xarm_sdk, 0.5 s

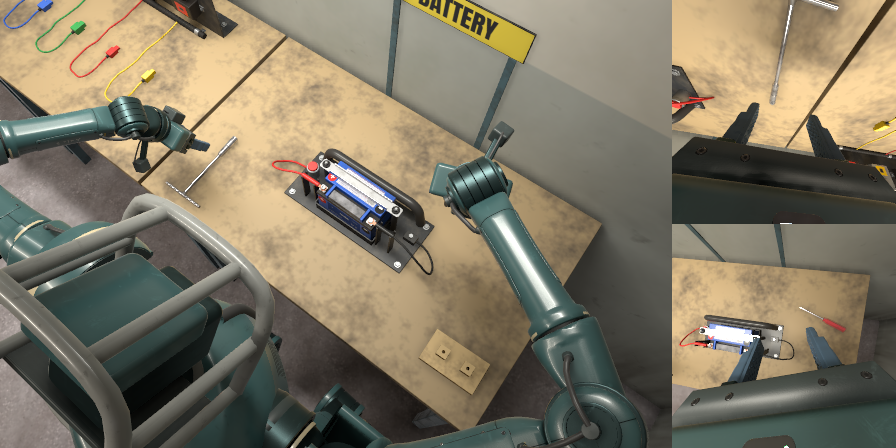R 537 -129 1089, 44 15 -89, 34 -94 1, 60. L 392 447 893, 44 1 -90, -1 100 1, 67. Base. Camera 115 -216 1861, 29 26 -92, 61 -79 -4
right.set_servo_cartesian([537.1, -129.4, 1089.2, 179.6, -27.5, 19.9])
right.set_gripper_position(465)
left.set_servo_cartesian([392.2, 446.8, 893.0, 179.1, 26.0, 179.9])
left.set_gripper_position(520)
base.move(0.0, 0.0, 0.0)

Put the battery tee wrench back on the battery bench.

right.set_servo_cartesian([537.2, -129.3, 1089.1, 179.6, -27.5, 19.9])
left.set_servo_cartesian([391.7, 457.1, 927.0, 179.2, 26.0, 179.9])
left.set_gripper_position(539)
base.move(0.1, 0.0, 0.0)
